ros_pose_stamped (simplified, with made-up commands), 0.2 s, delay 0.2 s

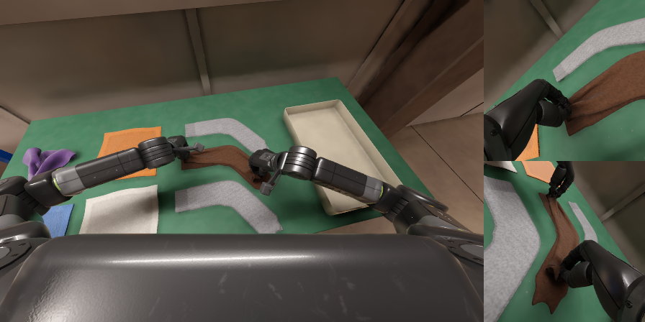R 316 -57 856, 0 0 -100, 71 71 0, 0, tips 12 46 121, 17 58 125, 3 57 125, -12 51 122, -27 53 109. L 389 221 855, 0 0 -100, -99 -16 0, 0, tips 18 -43 123, 22 -56 127, 4 -52 125, -12 -47 122, -28 -49 109. Base. Head 0 60. Camera 64 1 1405, 48 0 -88, 0 -100 0
right_pose: {position: {x: 0.3155, y: -0.0575, z: 0.8563}, orientation: {x: -0.381, y: -0.924, z: 0.000, w: 0.000}}
right_gripper: {position: 0.0000}
right_thumb: {thumb_x: 0.0123, thumb_y: 0.0462, thumb_z: 0.1212}
right_index: {index_x: 0.0172, index_y: 0.0579, index_z: 0.1255}
right_middle: {middle_x: 0.0027, middle_y: 0.0565, middle_z: 0.1251}
right_ring: {ring_x: -0.0124, ring_y: 0.0509, ring_z: 0.1220}
right_little: {little_x: -0.0275, little_y: 0.0528, little_z: 0.1091}
left_pose: {position: {x: 0.3887, y: 0.2210, z: 0.8550}, orientation: {x: -0.761, y: 0.649, z: 0.001, w: 0.000}}
left_gripper: {position: 0.0000}
left_thumb: {thumb_x: 0.0177, thumb_y: -0.0429, thumb_z: 0.1228}
left_index: {index_x: 0.0215, index_y: -0.0562, index_z: 0.1266}
left_middle: {middle_x: 0.0040, middle_y: -0.0524, middle_z: 0.1249}
left_ring: {ring_x: -0.0124, ring_y: -0.0472, ring_z: 0.1219}
left_little: {little_x: -0.0279, little_y: -0.0490, little_z: 0.1094}
base: {forward: 0.0000, left: 0.0000, turn_left: 0.000}
head: {pan: 0.000, tilt: 1.051}

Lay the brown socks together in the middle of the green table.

right_pose: {position: {x: 0.3170, y: -0.0581, z: 0.8548}, orientation: {x: -0.382, y: -0.924, z: 0.000, w: -0.002}}
right_thumb: {thumb_x: 0.0196, thumb_y: 0.0705, thumb_z: 0.1082}
right_index: {index_x: 0.0197, index_y: 0.0375, index_z: 0.1169}
right_middle: {middle_x: 0.0045, middle_y: 0.0474, middle_z: 0.1207}
right_ring: {ring_x: -0.0124, ring_y: 0.0509, ring_z: 0.1221}
right_little: {little_x: -0.0274, little_y: 0.0532, little_z: 0.1091}
left_pose: {position: {x: 0.3907, y: 0.2218, z: 0.8544}, orientation: {x: -0.761, y: 0.649, z: 0.001, w: 0.001}}
left_thumb: {thumb_x: 0.0198, thumb_y: -0.0718, thumb_z: 0.1071}
left_index: {index_x: 0.0192, index_y: -0.0322, index_z: 0.1157}
left_middle: {middle_x: 0.0048, middle_y: -0.0439, middle_z: 0.1204}
left_little: {little_x: -0.0278, little_y: -0.0490, little_z: 0.1094}
base: {forward: -0.0001, left: -0.0002, turn_left: 0.000}
